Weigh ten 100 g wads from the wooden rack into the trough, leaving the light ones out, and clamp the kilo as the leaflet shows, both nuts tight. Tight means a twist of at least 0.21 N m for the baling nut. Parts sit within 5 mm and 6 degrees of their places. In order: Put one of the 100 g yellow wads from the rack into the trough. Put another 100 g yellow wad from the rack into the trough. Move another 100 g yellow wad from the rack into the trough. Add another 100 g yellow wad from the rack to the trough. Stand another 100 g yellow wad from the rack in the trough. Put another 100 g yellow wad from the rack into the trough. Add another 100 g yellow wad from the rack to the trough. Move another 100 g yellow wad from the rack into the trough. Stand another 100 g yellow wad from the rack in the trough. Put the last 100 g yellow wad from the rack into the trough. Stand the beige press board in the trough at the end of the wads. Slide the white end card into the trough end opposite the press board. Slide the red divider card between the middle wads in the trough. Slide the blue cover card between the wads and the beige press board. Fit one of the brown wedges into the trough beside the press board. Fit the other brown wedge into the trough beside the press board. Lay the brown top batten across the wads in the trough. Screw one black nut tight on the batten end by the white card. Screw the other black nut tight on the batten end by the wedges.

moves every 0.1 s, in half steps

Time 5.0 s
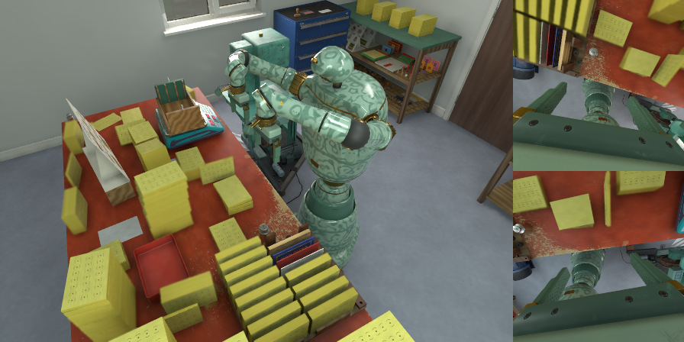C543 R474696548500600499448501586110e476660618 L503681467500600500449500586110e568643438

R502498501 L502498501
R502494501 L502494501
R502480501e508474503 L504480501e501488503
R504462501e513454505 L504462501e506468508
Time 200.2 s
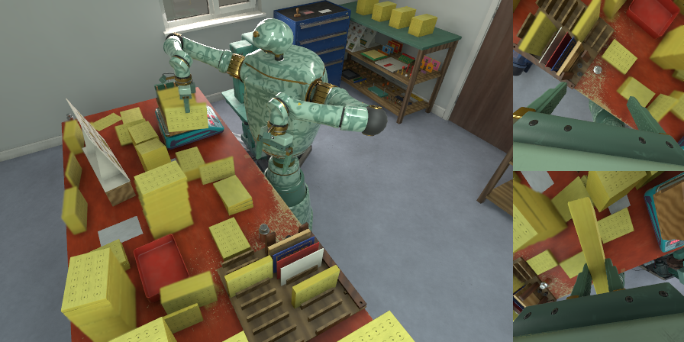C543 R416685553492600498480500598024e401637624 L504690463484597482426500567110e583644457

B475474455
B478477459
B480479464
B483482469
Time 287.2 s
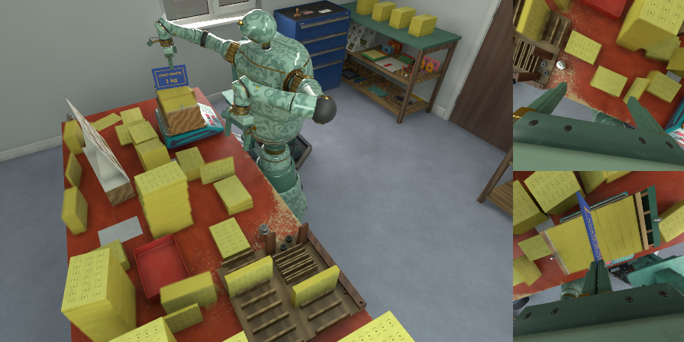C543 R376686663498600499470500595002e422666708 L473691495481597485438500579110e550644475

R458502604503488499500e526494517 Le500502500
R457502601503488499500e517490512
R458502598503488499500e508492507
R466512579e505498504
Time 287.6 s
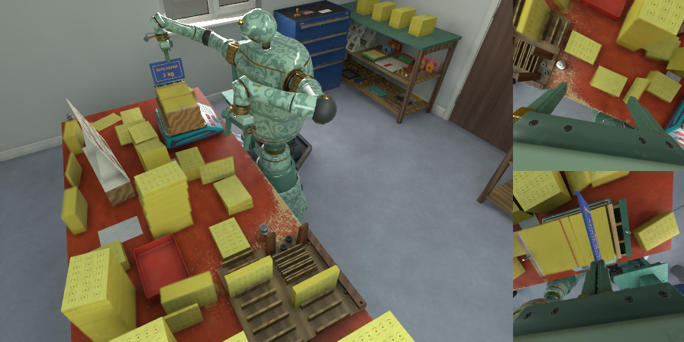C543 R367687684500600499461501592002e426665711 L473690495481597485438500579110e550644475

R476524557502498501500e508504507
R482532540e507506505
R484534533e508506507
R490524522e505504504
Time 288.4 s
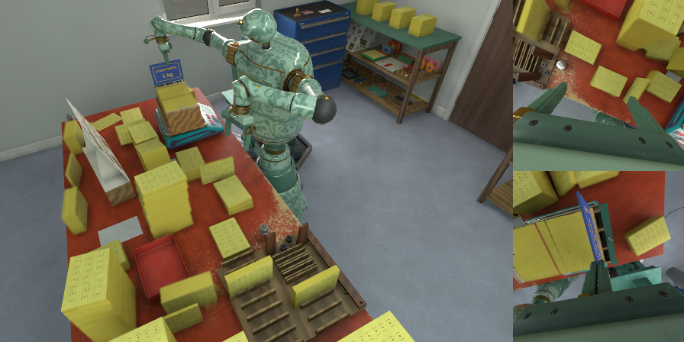C543 R362695696500600500460500592002e428666712 L473690495481597485438500579110e550644475

R503506491 L542530464499530496460
R508506488 L552536454500536494460
R508506488 L552534454498536493484
R504504495500498500500 L550534458498536493500
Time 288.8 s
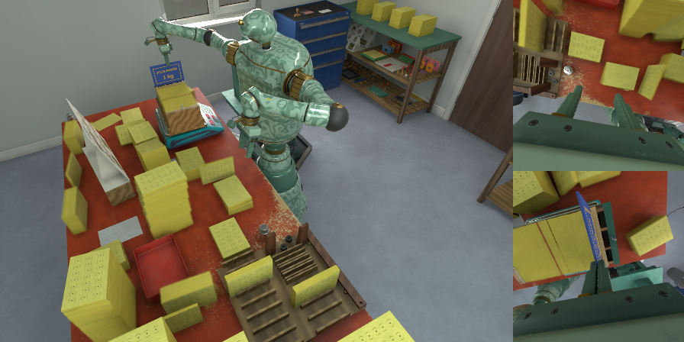C543 R363696694500600500460500592002e428666713 L481697487481598489457502590058e563653475

R500504500 L549534458498536493500
R500510500 L549536456498536493500
R501516498 L551536456498536493500
R501520498 L551534456498536493500
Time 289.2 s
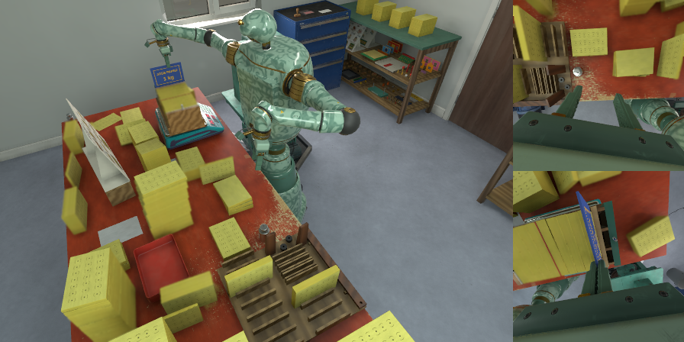C543 R363699693500600500460500591002e429667713 L493705477484598494486504599058e574659479

R500520500 L551534456498536493500
R499512502 L550534458498536493500
L550536458498536493500
R502500501 L551536456498536493500
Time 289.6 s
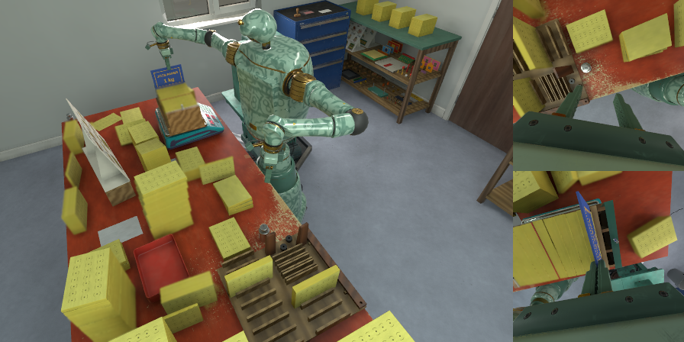C543 R363702693500600500460500591002e429667713 L504713467487599497514505599058e582663483

L551534456498536493500
L549534456498536493500
L549534456498536493500
L551534456498536493500
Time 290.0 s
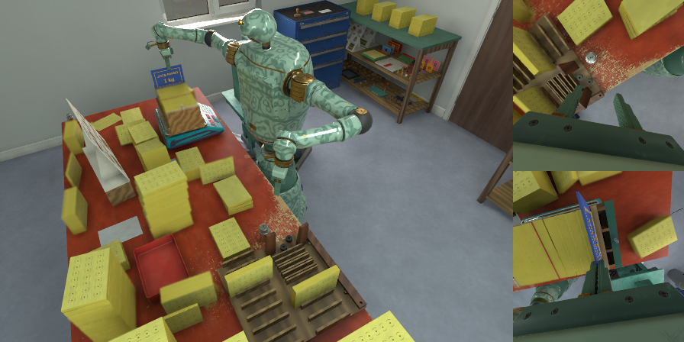C543 R363702693500600500460500591002e429667713 L514721458491600499540504591058e587664485

L551534456498536495500
L551534456498536493500
L549534456498536493500
L549534458500536494500
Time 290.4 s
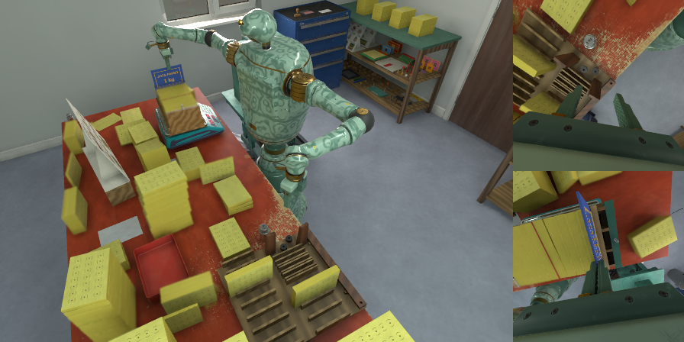C543 R363702693500600500460500592002e429667713 L525729448495600500564503577058e588665486

L551534456499536496500
L551534456498536495500
L546532459498534495500
L528520474498522495500
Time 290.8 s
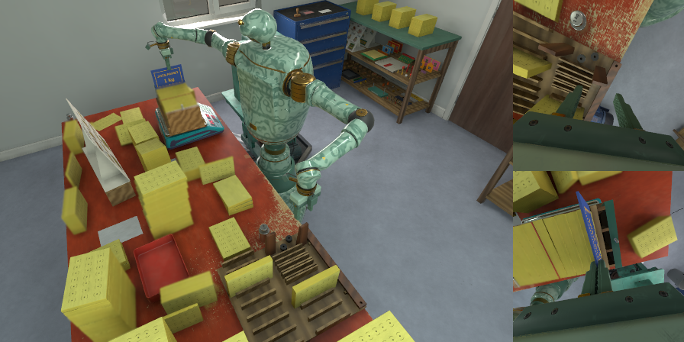C543 R363702693500600500460500591002e429667713 L536736438499600501582500558058e588665486

hold
hold
L501498503
R502502501499500502500 L501506503
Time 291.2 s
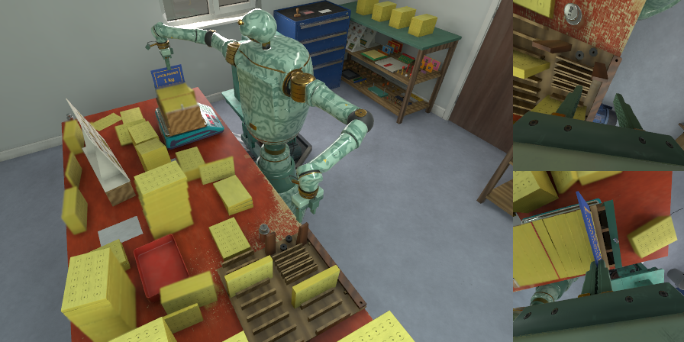C543 R363702693500600500460500591002e429667713 L537737437500600500584500555058e588665486

R504524501495500507500 L495542507
R508546503494500513500 L491578514500502500500
R509556503492500516500 L494578513
R508556503492500516500e545540516 L498562506
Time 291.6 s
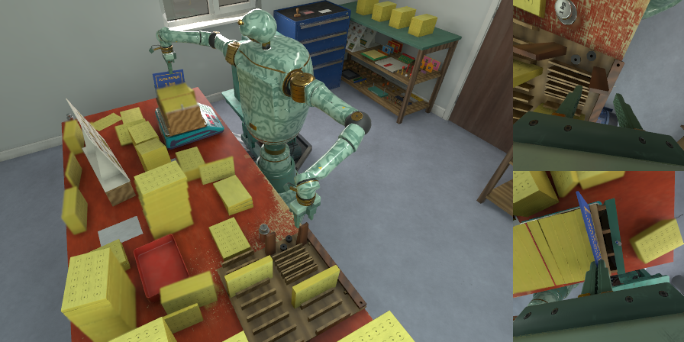C543 R364709694494600498460500592002e436672716 L536748439501600500584499554058e585667484

R506556502494502511500e531534509 L502554501
R506552502e521522505 L500548500499500502460
R513534505e520518505 L500530500499500502460
R520514509501500498500 L500504500500500500460
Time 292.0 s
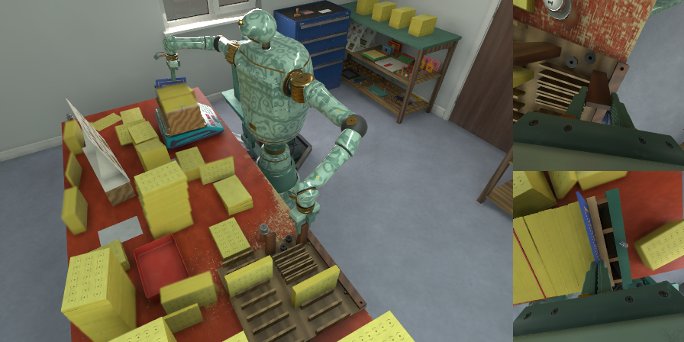C543 R366721694487599495460500592002e441677718 L536759439500600500584500554039e582669483

R508508503504500489500 L500466500500500500490
R489510494509500480500 L500432500500500500490
R485518495510500476500 L500410500500500500490
R489522496508500482500 L500402500
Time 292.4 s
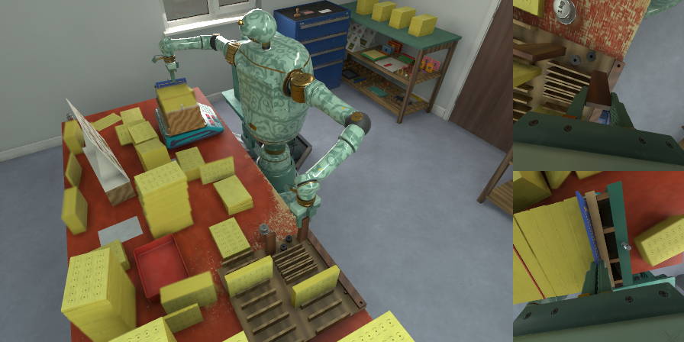C543 R365723694498600499460500592002e435673716 L536747439500600500584500554039e586666485

R494520498504500489500 L502394501
R496518499503500492511 L502390501500500500500
L497392503
R500498500 L492398506502498501500
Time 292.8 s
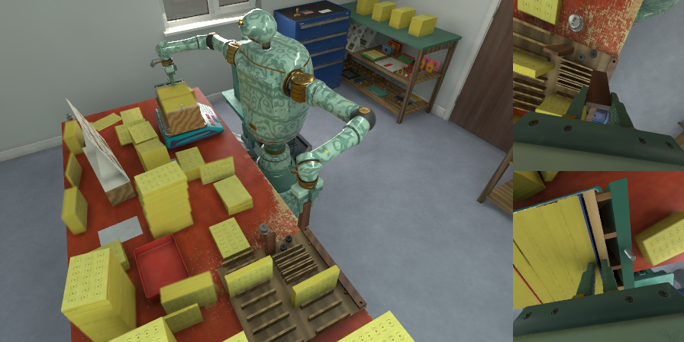C543 R364727693503600501460501592013e431671714 L536727439500600499584501554039e590664488

R501468498 L479418518506490500500
R503440491500500500533 L464440530511480499500
R509432461495496502500 L449462544515474499500
R517440427490492503500e496496499 L437476554518468498500
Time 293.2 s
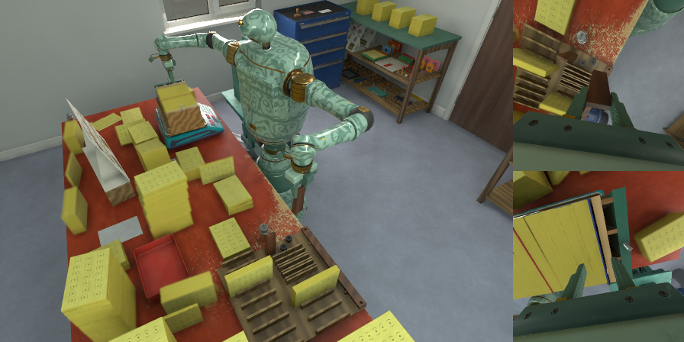C543 R364717690502600499459502591046e431670714 L528711446499600506577497564039e587663485

R520454405485486499500e486494493 L431482559520466498500
R522464393482480496500e479492488 L429484558519466500500
R523470390481478493500e470488483 L428484560519466500500
R525470390480478491500 L430484561519466500500e465492479
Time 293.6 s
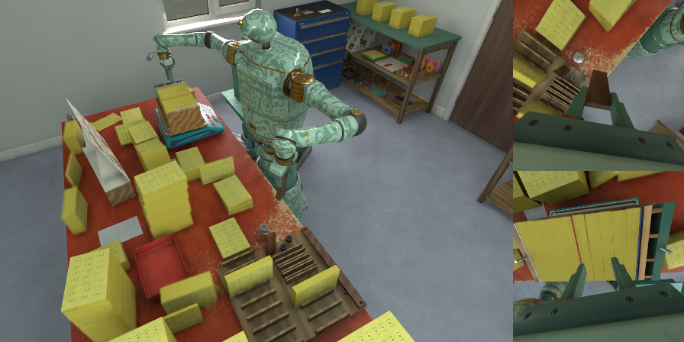C543 R369708668504599488448512585046e427668712 L514708458497598519558486580039e579663481

R525470390480476491500 L431484559519466500500e466488482
R526468388479478493500 L431482559519466500500
R528470389479478493500 L431484559519466500500
R527468391479478493500 L429484558519466500500
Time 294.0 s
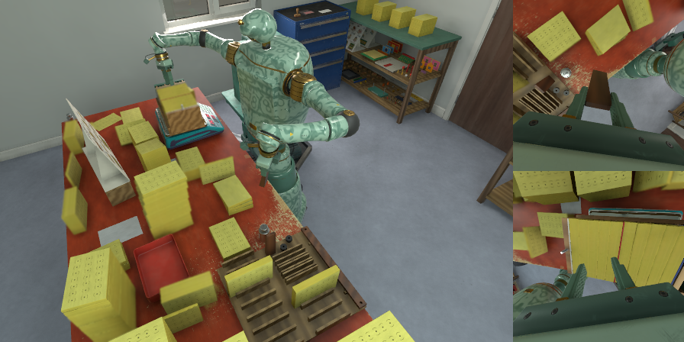C543 R374702644513596476436526572046e419664706 L499704471492595531536474590039e572661478

R525468390479476493500 L429482558519466500500
R526468388479476493500 L429482558519466500500
R527470391477478492500 L429482558519466500500
R526468393477478492500 L429484558519466500500
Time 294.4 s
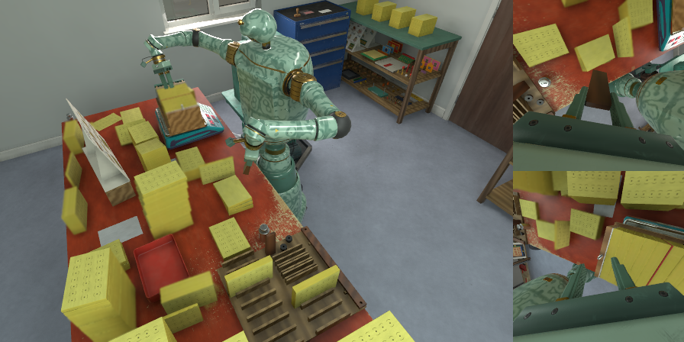C543 R378696624521592467427537558046e410659697 L486701482485591540515463592039e564660475

R527468397479478493500e463474449 L432482557519466500500e465490490
R530468402479478495500 L432482555519466500500
R533468410477480494500 L436482550518466502500
R534470419475482493500 L443484548519466500500
